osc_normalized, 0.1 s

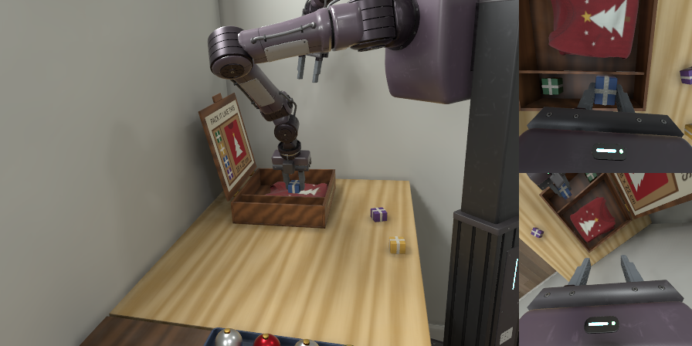R 574 42 421, 12 13 -98, 95 26 15, 56. L 414 216 117, 19 -21 -96, -74 -67 0, 36. Base. Camera -635 876 604, 84 -43 -33, -48 -88 -8

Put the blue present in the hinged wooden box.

[-0.002, 0.002, 0.001, 0.000, 0.000, 0.000, -0.02, 0.009, 0.034, -0.044, -0.002, 0.001, 0.022, 0.39, 0.000, 0.000, 0.000]
